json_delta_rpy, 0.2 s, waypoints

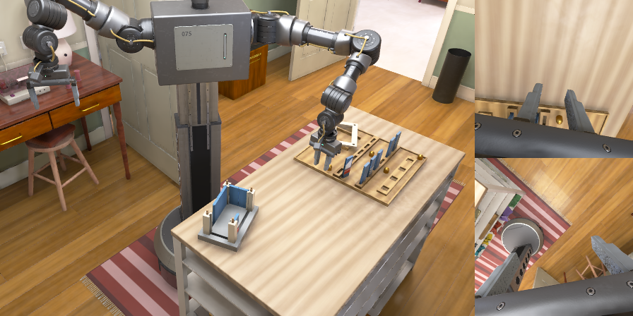R 344 -506 446, 0 0 -100, 0 -100 0, 110. L 448 394 152, 0 0 -100, -86 -52 0, 35. Base. Camera 1608 -226 1141, -77 19 -61, 22 98 3

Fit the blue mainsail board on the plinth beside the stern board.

{"right": {"position": {"x": 0.0, "y": -0.3, "z": -0.9}}, "left": {"position": {"x": -24.1, "y": 51.9, "z": -3.1}, "rotation": {"roll": -0.1, "pitch": -0.1, "yaw": -3.7}}}
